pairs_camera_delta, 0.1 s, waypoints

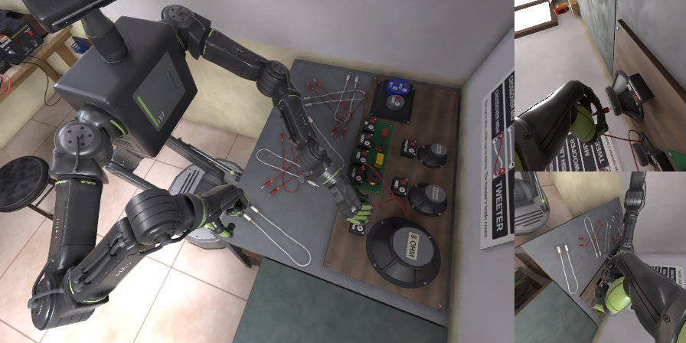R -43 111 561, 48 63 61, 25 -76 59, 10, tips 17 29 106, 18 65 107, 6 44 74, -10 40 66, -21 39 60. L 311 107 696, 94 25 24, 12 -88 45, 0, tips 18 -35 106, 19 -56 108, 6 -45 64, -10 -42 57, -22 -41 52. Base. Camera 807, -9 -46 -88

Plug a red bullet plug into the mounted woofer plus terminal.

R: position x=+0 y=+0 z=+0 rotation rx=+0.1 ry=-0.2 rz=-0.5 grip=+1 thumb thumb_x=+0 thumb_y=+0 thumb_z=+0 index index_x=+0 index_y=+1 index_z=+0 middle middle_x=-1 middle_y=+0 middle_z=+0 ring ring_x=+0 ring_y=+0 ring_z=+0 little little_x=+0 little_y=+0 little_z=+0 | L: position x=+1 y=+0 z=+2 rotation rx=+0.3 ry=+0.1 rz=-0.3 grip=-1 thumb thumb_x=+0 thumb_y=-3 thumb_z=-1 index index_x=+0 index_y=+4 index_z=-2 middle middle_x=+0 middle_y=+0 middle_z=+0 ring ring_x=-1 ring_y=+1 ring_z=+1 little little_x=+1 little_y=+1 little_z=+1 | base forward=+0 left=-1 turn_left=+0.0
